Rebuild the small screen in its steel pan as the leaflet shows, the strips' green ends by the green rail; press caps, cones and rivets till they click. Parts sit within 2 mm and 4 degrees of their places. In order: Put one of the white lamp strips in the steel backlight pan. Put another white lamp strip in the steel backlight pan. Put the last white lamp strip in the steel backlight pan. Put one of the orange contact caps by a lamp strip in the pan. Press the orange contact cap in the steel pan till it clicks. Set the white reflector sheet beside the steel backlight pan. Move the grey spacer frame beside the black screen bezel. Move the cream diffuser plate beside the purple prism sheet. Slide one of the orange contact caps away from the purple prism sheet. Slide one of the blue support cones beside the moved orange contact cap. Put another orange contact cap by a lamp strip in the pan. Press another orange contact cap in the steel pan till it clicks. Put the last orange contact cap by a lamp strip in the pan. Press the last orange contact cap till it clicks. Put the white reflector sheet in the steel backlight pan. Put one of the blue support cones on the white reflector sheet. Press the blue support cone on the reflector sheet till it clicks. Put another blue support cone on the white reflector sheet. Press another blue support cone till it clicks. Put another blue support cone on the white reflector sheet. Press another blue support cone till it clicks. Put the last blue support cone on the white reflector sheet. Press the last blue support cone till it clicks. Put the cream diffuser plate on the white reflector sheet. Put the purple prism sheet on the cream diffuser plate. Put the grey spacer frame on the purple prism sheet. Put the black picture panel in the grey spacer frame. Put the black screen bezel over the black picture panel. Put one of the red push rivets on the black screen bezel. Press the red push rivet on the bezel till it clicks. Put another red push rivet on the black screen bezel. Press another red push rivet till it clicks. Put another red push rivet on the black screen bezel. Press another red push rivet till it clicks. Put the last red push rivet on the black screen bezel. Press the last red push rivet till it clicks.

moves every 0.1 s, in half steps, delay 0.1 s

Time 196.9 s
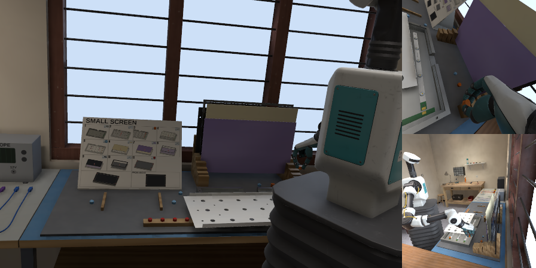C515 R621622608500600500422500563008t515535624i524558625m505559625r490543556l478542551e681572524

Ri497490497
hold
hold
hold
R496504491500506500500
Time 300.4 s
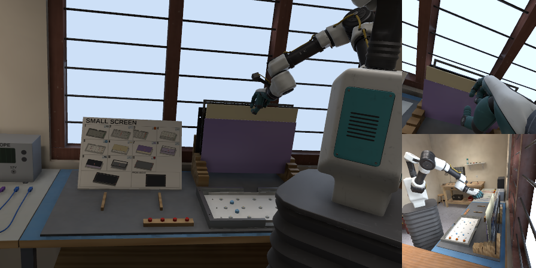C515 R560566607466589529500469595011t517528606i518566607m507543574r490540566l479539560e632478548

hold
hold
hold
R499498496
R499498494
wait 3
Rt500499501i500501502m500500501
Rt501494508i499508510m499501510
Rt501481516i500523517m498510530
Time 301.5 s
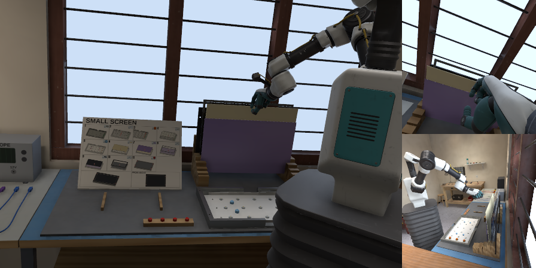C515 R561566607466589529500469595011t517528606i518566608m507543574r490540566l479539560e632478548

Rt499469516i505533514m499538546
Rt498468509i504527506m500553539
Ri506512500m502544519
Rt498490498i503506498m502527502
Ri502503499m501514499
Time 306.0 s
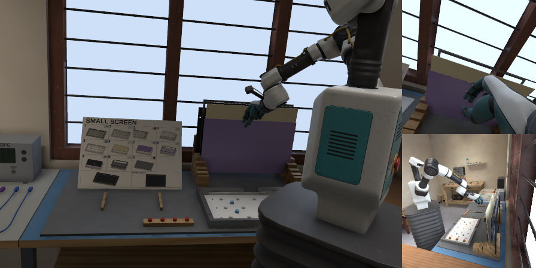C515 R556580606466589529502470595014t515532624i523561626m506561625r490541566l479539560e625489546

R499538496e513554507
R498536498e515554505
R498540498e515556507
R500544498e516560510
R501540496e519558508
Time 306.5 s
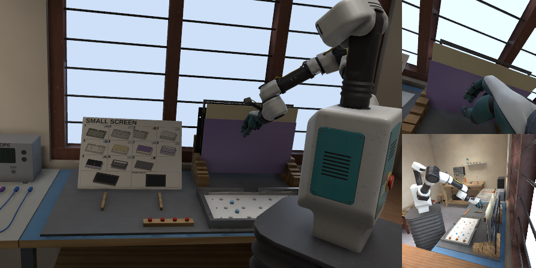C515 R556591606466589529502470595014t515532624i523561626m506561625r490541566l479539560e627501547

R499530496e523556507
R499518496e532556505
hold
hold
hold
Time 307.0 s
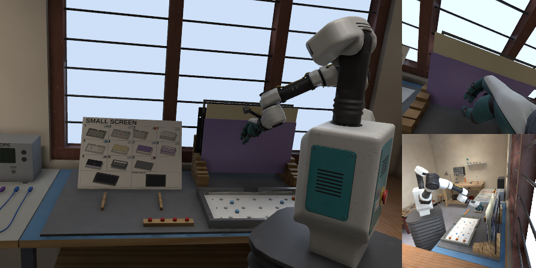C515 R556597606466589529502470595014t515532624i523561626m506561625r490541566l479539560e632513548

hold
hold
R500496498
R500476498
R500450498
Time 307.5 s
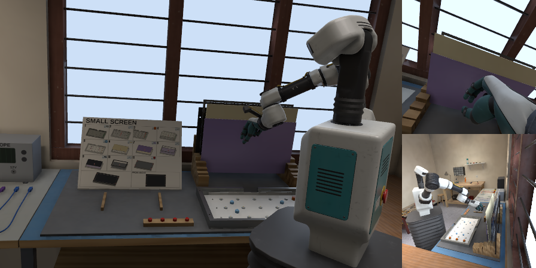C515 R557596606466589529502470595014t515532624i523561626m506561625r490541566l479539560e632513548

R501422504500500498500
R504406511499498494500
R508404530497496487500
R514410548496494483500
R520422568495492476500
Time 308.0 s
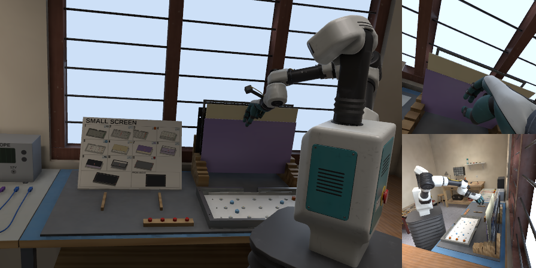C515 R558576610472592528499471596014t515532624i523561626m506561625r490541566l479539560e640511544

R521434579494490472500
R523444583494490470500
R522452577496490472500
R518468559497492477500
R513482542498494483500
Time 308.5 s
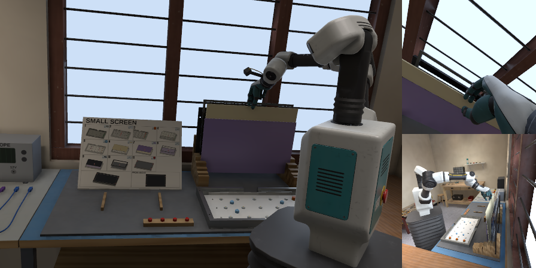C515 R564562630492597521486478596014t515532624i523561626m506561625r490541566l479539560e634509544

R508494520
hold
hold
hold
hold
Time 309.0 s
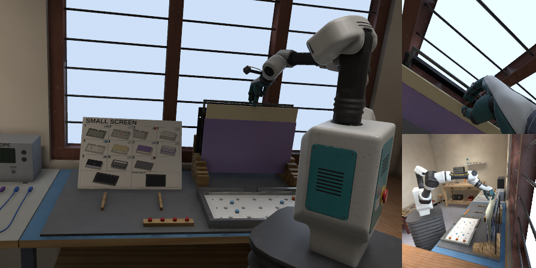C515 R566561634496598520483479596014t515532624i523561626m506561625r490541566l479539560e630509546

hold
R499508496
R497520495
R499528496
R498524498
R500514498
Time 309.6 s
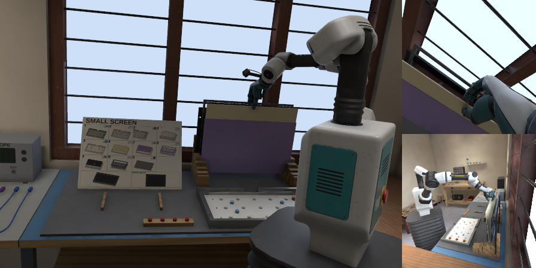C515 R566565634496598521483479596014t515532624i523561626m506561625r490541566l479539560e630510547

hold
hold
Rt500505500i500494500m500495500
hold
Rt500505500i500494500m500494500
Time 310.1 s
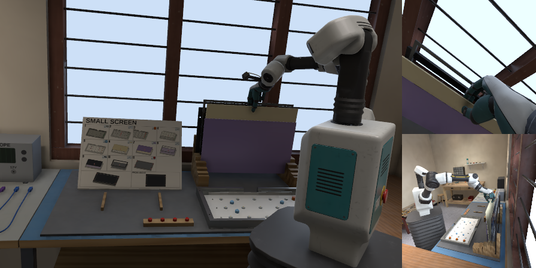C515 R566567634496598521483479596012t515533624i524560626m506560626r490541566l479539560e630511547

Rt500504500i500494500m500494500
Rt500504500i500495500m500494500
Rt500504500
Rt500505498i499496498m500498498l500500499
Rt501510496i498494497m500496496r500500497l500500497
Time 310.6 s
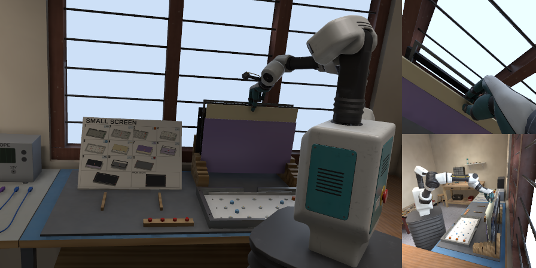C515 R566567634496598521483479596000t515538625i524553626m506553626r490541566l479539560e630511547

Rt501514494i498492496m499493495l501500497
Rr500500497
Rm499493497r500500497l501501497
hold
Rr500500497l500500498
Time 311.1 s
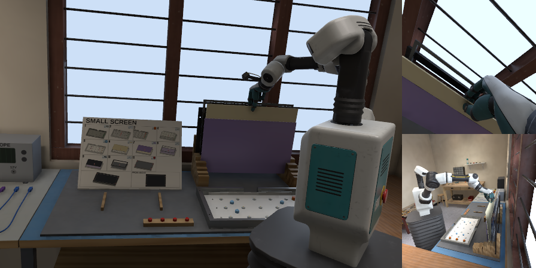C515 R566567634496598520483479596000t515539624i524552625m506552625r490540562l479539556e630511547

Rr500500497l500500498
hold
Rm500494497r499501497l500501498
R501492494
hold
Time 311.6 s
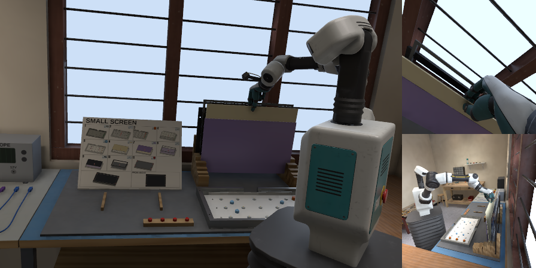C515 R566567634496598520483479596000t515539624i524552625m506552625r490541557l479540552e630511547

Rr500501499l500501499
hold
R501494496
hold
R502486500
R500472510
R501452513
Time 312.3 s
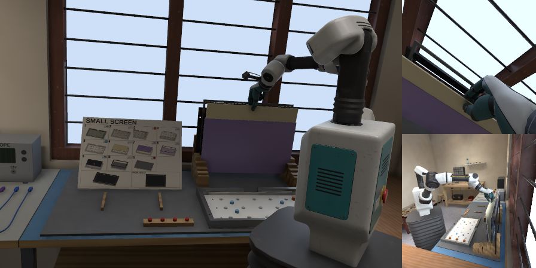C515 R566566635496598520483479596000t515539624i524552625m507552625r490542556l478542551e630510547

R504432509502500500500
R510412502504500501500
R512396501
R514388501504500501500t502514495r500501499
R512384503
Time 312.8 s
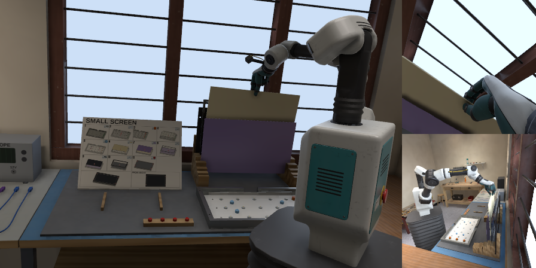C515 R567548637496598522483478596000t515539624i524552625m507552625r490542556l478542551e628507545

R512384503504500499500
R512386503
R518398485500500500500
R526420457494500501500
R533450425488500499500
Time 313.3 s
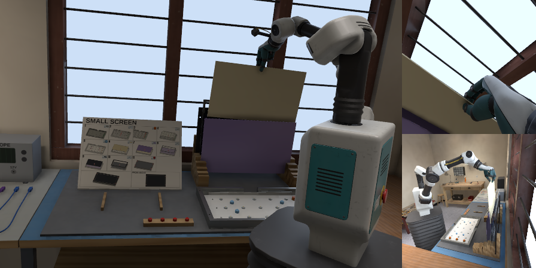C515 R571522637496597523483477596000t515539624i524552625m507552625r490543556l478542551e623502541

R536478403482500496500
R530510394479500495500
R517538395477500495500
R506560401477500495500
R498570409477498495500
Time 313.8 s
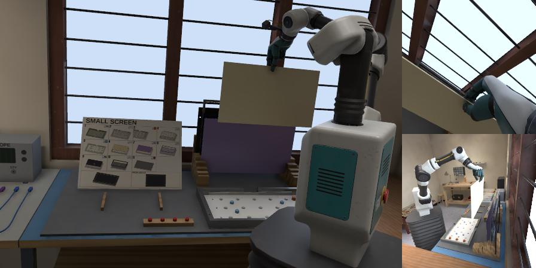C515 R578523613499600507483493598000t515539624i524552625m507552625r490543556l478542551e636497532

R495576413477498495500
R495578413475498494500
R493578410475500494500
R492574414477500495500
R493576412476498497500
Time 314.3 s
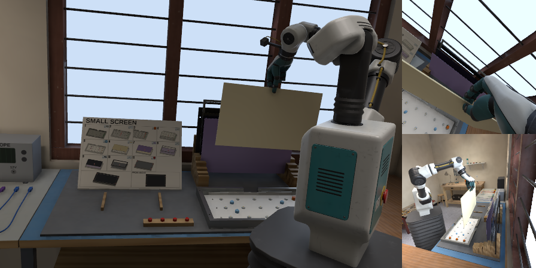C515 R577543591503599487482513597000t515539624i524552625m507552625r490543556l478542551e647502531

R494574415476498497500
R494576415477498495500
R494576415479498495500
R492574414479498495500
R494572417479498495500
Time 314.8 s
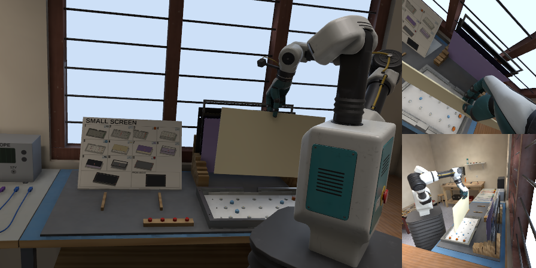C515 R576561571507595471481530594000t515538624i524552625m507552625r490543556l478542551e653509535

R495566423479500495500
R494558433480500496500
R494546445484500497500
R495536456488498499500t503515495i498494498
R497524469492498500500
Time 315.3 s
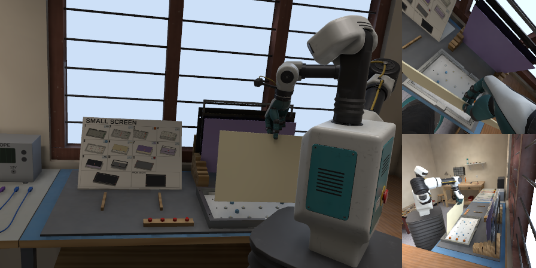C515 R575579552510589455482546587000t515538624i524552625m507552625r490543556l478542551e653516541

R498512481
R498504489
R498500491498500500500
R496500491
R496500491496500499500
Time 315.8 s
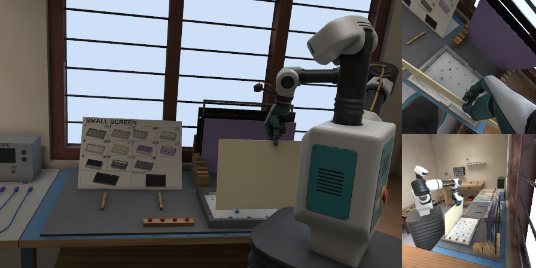C515 R575582548510587452481549585000t516538624i524552626m507552625r490543556l478542551e654519542

hold
hold
hold
R498496498
hold
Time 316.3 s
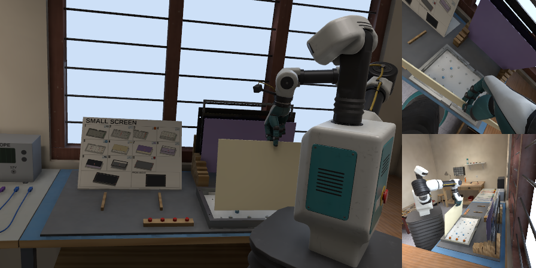C515 R575583547511586451481550584000t516538624i524552626m507552625r490543556l478542551e653519543

hold
hold
Rt501515494
hold
hold
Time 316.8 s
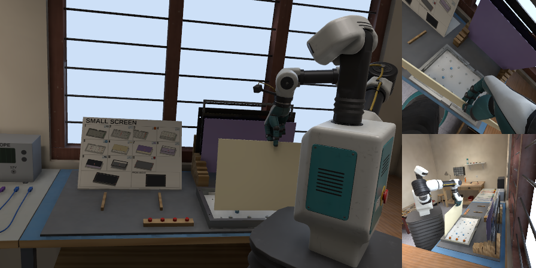C515 R575583547511586451481550584000t516538624i524552626m507552625r490543556l478542551e653519543

hold
hold
R496496499
hold
hold
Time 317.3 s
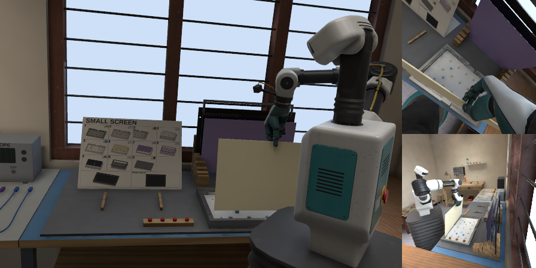C515 R575583547511586451481550584000t516538624i524552626m507552625r490543556l478542551e653519543

R498496498
hold
hold
R500498498500502498500
R501502496
R503504495500504500500
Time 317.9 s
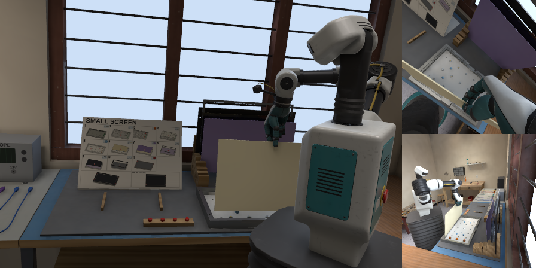C515 R575584547511587451482550585000t516538624i524552626m507552625r490543556l478542551e653519543

R503504495
R503502495500502500500
R501502494
R499498496500502500500
hold
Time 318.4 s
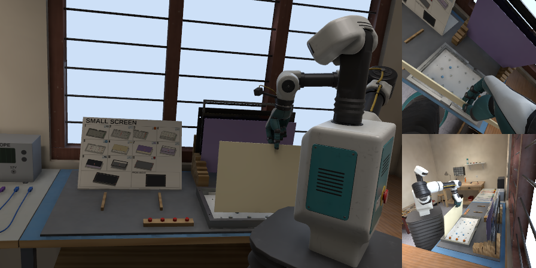C515 R576586547510587451484550585000t516538624i524552626m507552625r490543556l478542551e654522544

hold
hold
hold
hold
hold
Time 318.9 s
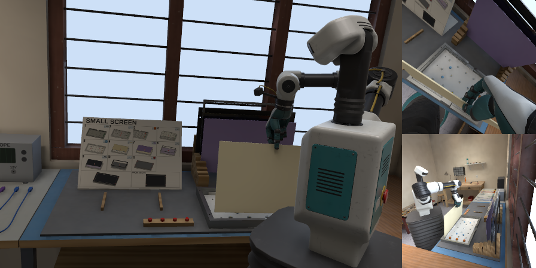C515 R576586547509587451484550585000t516538624i524552626m507552625r490543556l478542551e654523544

R498498500498502500500
R500502500498504500500
R500506500500504500500
R500508498
R498510498
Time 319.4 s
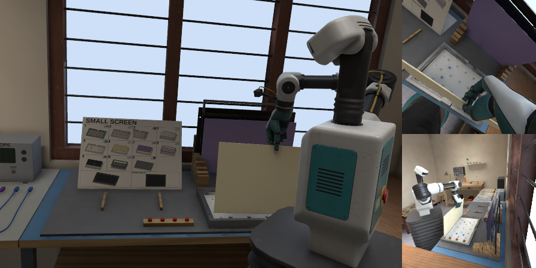C515 R576587547508586450486550585000t516538624i524552626m507552625r490543556l478542551e655525545

R498512498
R497510497500500498500
R494508499501500496500
R493506503501498494500
R491506504t501516494i499494498m499495498
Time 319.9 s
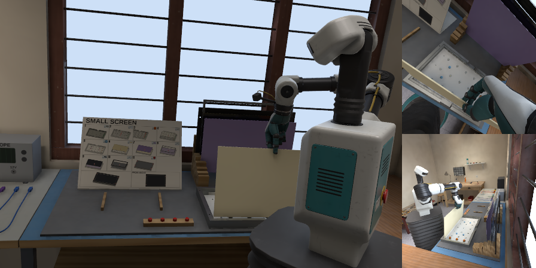C515 R576590547509587451486550586000t516538624i524552626m507552625r490543556l478542551e654525546

R492506507
R492504508500500498500
R493504505
hold
hold
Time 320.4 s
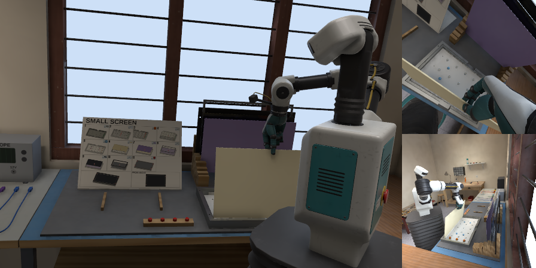C515 R574592550511587451487550586000t515538624i524551626m506552625r490543556l478542551e649519545

R497500495
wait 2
R495506513496500499500
R491514531492500500500
R488524553488500499500
R486532562488500499500
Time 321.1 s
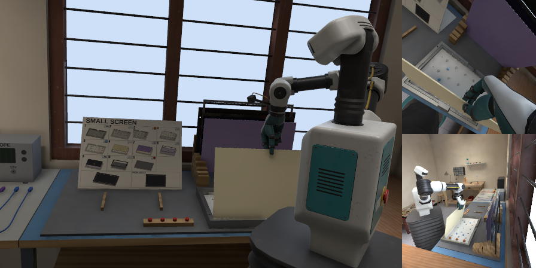C515 R573593554511585448487553584000t515538624i524552626m506552625r490543556l478542551e648520546

R486544571486500499500
R485552577484500498500
R485562575482500498500
R486570571480500500500
R488576563478500499500
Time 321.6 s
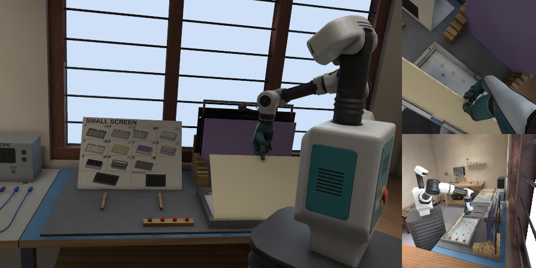C515 R570606572513576436488565575000t515539624i524552626m506553626r490543556l478542551e636522553

R489582557478500499500
R492588547482500498500
R494588538488500499500
R496588528
R498582520t501513495i497491497
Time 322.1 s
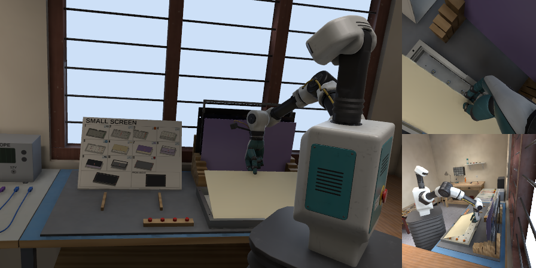C515 R567627585514565425489576564000t516541623i525553626m506554626r490543556l478542551e616531561

R499572512504502501500
R499558506508502502500
R500542502512500503500
R500528498512500503500
R500514498t501512496m500492496
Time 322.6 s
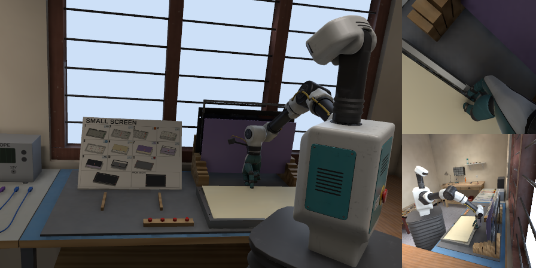C515 R567643589513567427489574566000t515541623i524557627m506554626r490543556l478542551e608540563

hold
hold
R505498497510500502500t501510497i498490497m499494497
R509496498518500504500t500503499i499497499m499498499
R509494498522500503500t500499500i500501500m500501500
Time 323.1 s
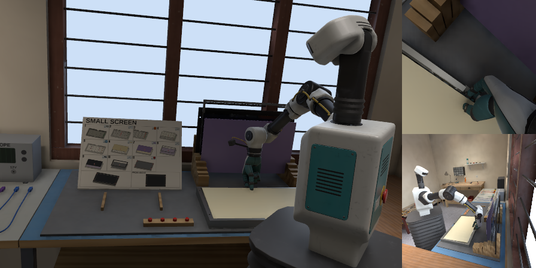C515 R567645589512571431488570570001t515539624i525557627m506554626r490543556l478542551e608541563

R505494497522500503500t500497500i499503500m500503500
R505496497522500503500t499495500i500505500m500505499
R503496497521498505500t499487500i499514499m500512498r500500503l500499501
R503498497521498505500t499486500i500514498m500511498r500499503l501498505
R501498496521500505500i499513498m500506500r500498507l500499504
